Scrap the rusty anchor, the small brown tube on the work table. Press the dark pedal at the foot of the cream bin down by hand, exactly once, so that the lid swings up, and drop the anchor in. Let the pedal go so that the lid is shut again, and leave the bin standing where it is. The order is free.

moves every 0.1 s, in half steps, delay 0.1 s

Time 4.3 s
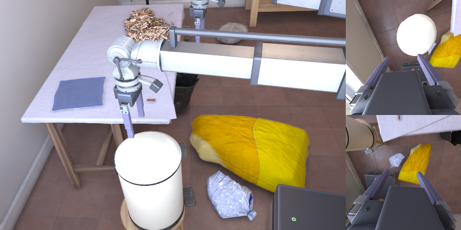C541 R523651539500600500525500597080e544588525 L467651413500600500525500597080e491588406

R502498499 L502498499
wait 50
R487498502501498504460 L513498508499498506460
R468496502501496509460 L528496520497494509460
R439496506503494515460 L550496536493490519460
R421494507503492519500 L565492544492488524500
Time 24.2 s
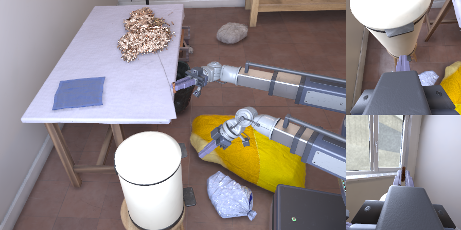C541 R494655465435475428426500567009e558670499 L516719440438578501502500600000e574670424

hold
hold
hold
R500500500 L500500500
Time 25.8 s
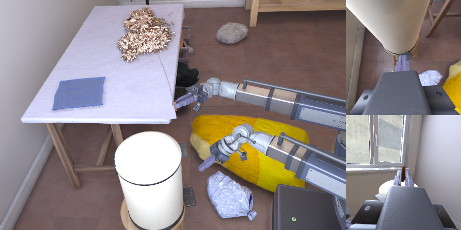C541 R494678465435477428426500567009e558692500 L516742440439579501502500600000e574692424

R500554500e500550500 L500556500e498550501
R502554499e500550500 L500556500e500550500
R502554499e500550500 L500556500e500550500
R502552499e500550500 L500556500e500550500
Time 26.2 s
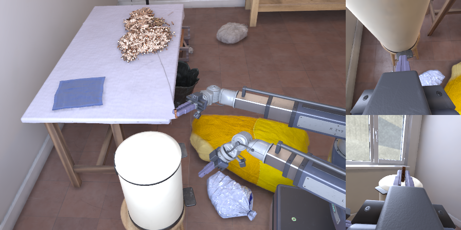C541 R494688465435477428426500567009e558702500 L516752440439579501502500600000e573702424

R500554500e498550501 L502558499e497550499
R500554500e498550501 L502556499e500550500
R500556500e498550501 L500558500e497550499
R500552500e498550501 L500554500e500550500
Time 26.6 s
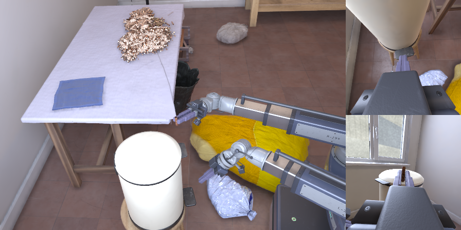C541 R494698465435477428426500567009e558712500 L516762440439579501502500600000e574712424

R500554500e498550501 L500556500e498550501
R499554498e498550501 L500556500e500550500
R501552497e500550500 L500556500e498550501
R501552497e500550500 L499556498e500550500
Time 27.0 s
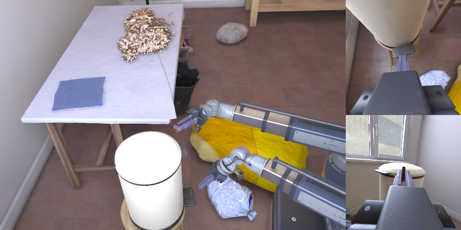C541 R494708465435477428426500567009e558722500 L516772440439579501502500600000e573722424

R502548499e500550500 L501552497e502550499
R500542500e498550501 L500544500e506550498
R500530500e498538501 L500532500e506538498
R500518500e498522501 L500518500e503522501
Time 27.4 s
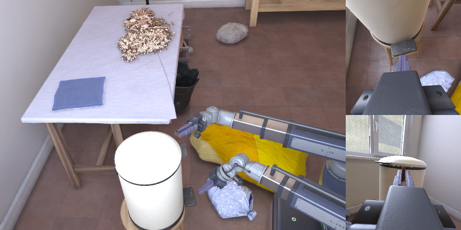C541 R494717465435476428426500567009e558732499 L516781440438578501502500600000e574732424

hold
L502500499
hold
hold
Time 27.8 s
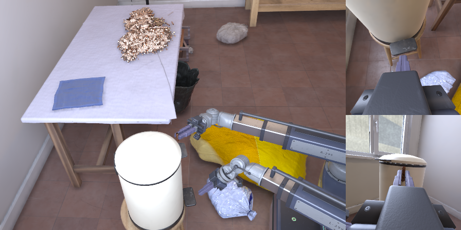C541 R494718465435476428426500567009e558733500 L516782440438578501502500600000e574733424

hold
hold
R499492498497498502500 L482502498499500498500
R501484497493498504500 L465506494499500496500
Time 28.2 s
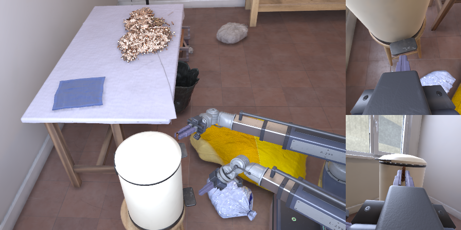C541 R494717465435475428426500567009e557733500 L515782440438579501502501600000e574733424

R499472496491498508500 L450512492501500490500
R498464494489500512500 L448516491500500486500
R497458495485500514500 L461520492499500484500
R498456497485500514500 L481520496500500481500
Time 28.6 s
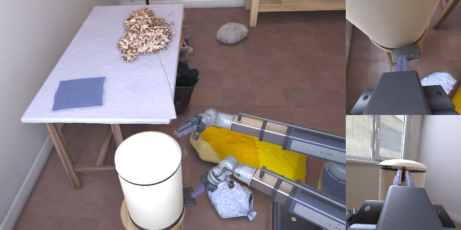C541 R494712464438466430425500566009e556733498 L506785438445583501502501600000e561733424

R499456498484498515500 L494520499500500481500
R499456498485498514500 L498520501499500479500
R497460499484500513500 L500524500499500477500
R498462501484500513500 L500526500500500474500
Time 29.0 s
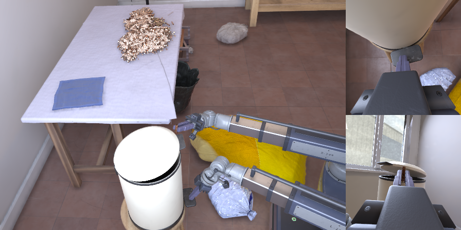C541 R494704464442454433425500566009e553733496 L506789438456590500502501600000e554733424

R499464503484500513500 L500526500500500471500
R501466504486500512500 L500522500500500471500
R499474503489500509500 L500518500499500477500
R499482503493500507500 L500510500499500484500
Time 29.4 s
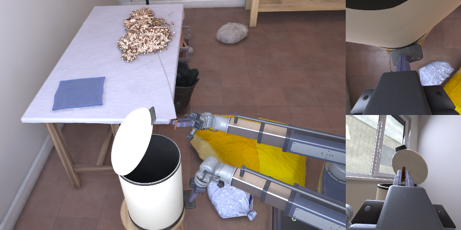C541 R494698465446444438425500566009e551733494 L505793438472596501503500600000e544733425

R498490501495500503500 L500504500499500491500
R500494500
hold
hold
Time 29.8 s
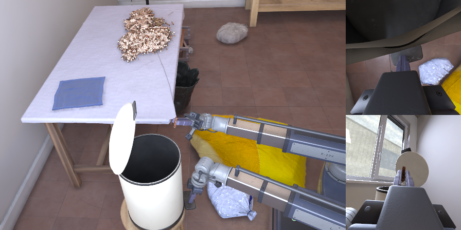C541 R494697465447441439425500566009e551733494 L505794438476597500503500600000e542733425

hold
hold
hold
hold
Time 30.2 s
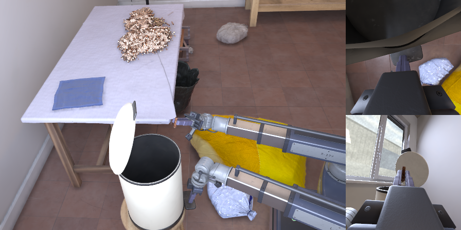C541 R494697465446442439425500566009e551733494 L505794438476597500503500600000e542733425

hold
hold
R491498489
R477498477
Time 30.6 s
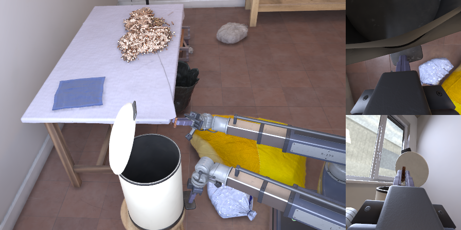C541 R493697464446442439425500566009e550733493 L505794438476597500503500600000e542733425

R460498457
R448498443
R449498440
R457498449
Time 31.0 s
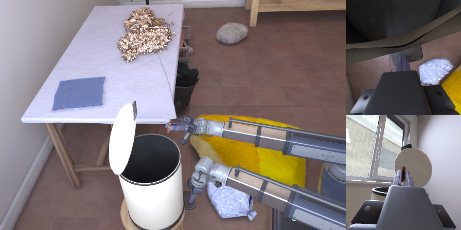C541 R485696455447441439425500566009e542733486 L505794438476597500503500600000e542733425

R471498464
R482498476
R492500488
hold
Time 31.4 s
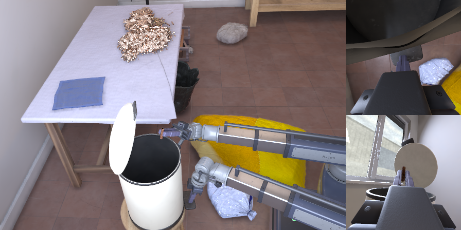C541 R481696450447441439425500566009e538733481 L505794438476597500503500600000e542733425

R500498500
R500498500
hold
hold
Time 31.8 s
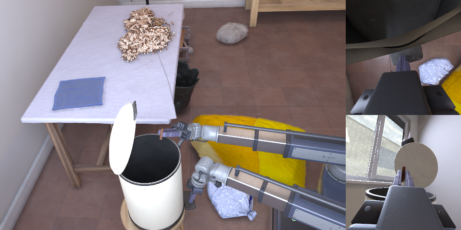C541 R480696450446441439425500566009e538733481 L505794438476597500503500600000e542733425

R500498500500500500523
hold
hold
hold
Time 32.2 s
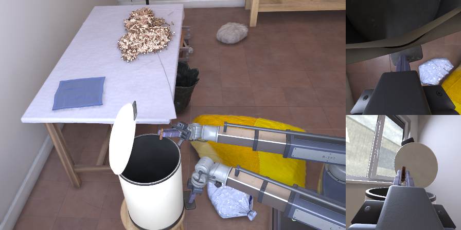C541 R480696450446441439425500566010e538733481 L505794438476597500503500600000e542733425

hold
hold
hold
hold
